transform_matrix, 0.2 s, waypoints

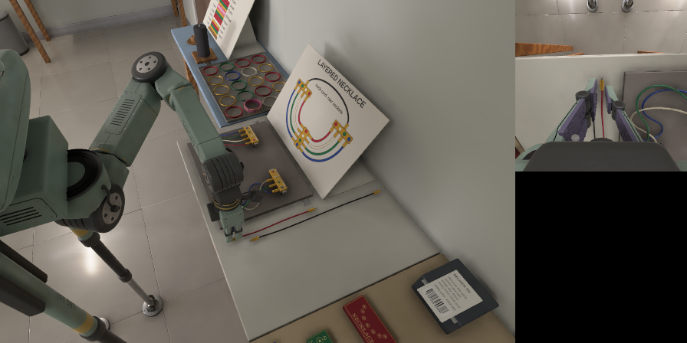R 512 -78 852, 0 1 -100, 0 100 1, 14. Base. Camera 441 -496 1593, 21 61 -77, 94 -35 -2
matrix: -1.000 -0.002 -0.001 0.512 -0.002 1.000 0.006 -0.078 0.001 0.006 -1.000 0.852; gripper: 0.014
base: 0.000 0.000 0.000

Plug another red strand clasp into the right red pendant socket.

matrix: -1.000 -0.007 -0.001 0.515 -0.007 1.000 0.005 -0.077 0.001 0.005 -1.000 0.848
